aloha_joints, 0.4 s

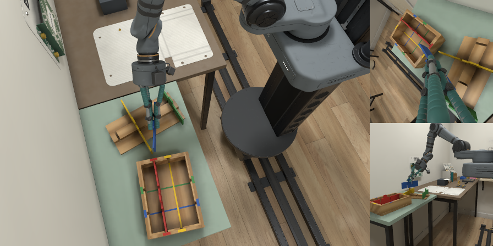R joints 10 1 46 120 -83 -54 34, 595 116 158, 21 69 -69, 95 -30 0, 10. Torso joints 807. Base. Camera 602 475 1024, -11 -36 -93, -95 32 -1
[0.170, 0.022, 0.802, 2.089, -1.452, -0.943, 0.599, 0.08, 0.807, 0.000, 0.000, 0.000]

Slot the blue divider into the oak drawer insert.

[-0.076, 0.111, 0.737, 2.359, -0.798, -0.910, 0.303, 0.00, 0.807, 0.000, 0.000, 0.000]
